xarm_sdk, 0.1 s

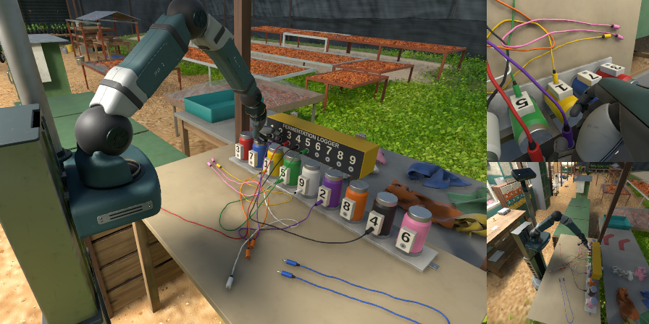R 675 182 1077, 73 -35 -58, -15 75 -64, 22, tips 17 22 107, 16 74 108, 6 43 74. Base. Camera 5 -672 1540, 46 76 -46, 85 -52 0
arm.set_servo_cartesian([674.8, 181.6, 1077.2, -132.5, 30.1, -140.0])
arm.set_gripper_position(191)
arm.move_thumb(16.8, 22.2, 107.4)
arm.move_index(16.3, 74.4, 107.7)
arm.move_middle(6.2, 43.4, 73.5)
base.move(0.0, 0.0, 0.0)

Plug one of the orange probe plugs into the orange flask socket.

arm.set_servo_cartesian([662.2, 186.3, 1086.0, -132.7, 29.6, -139.1])
arm.set_gripper_position(190)
arm.move_thumb(16.9, 22.1, 107.4)
arm.move_index(16.3, 73.2, 108.0)
arm.move_middle(6.5, 43.1, 74.2)
base.move(-0.1, 0.0, 0.0)
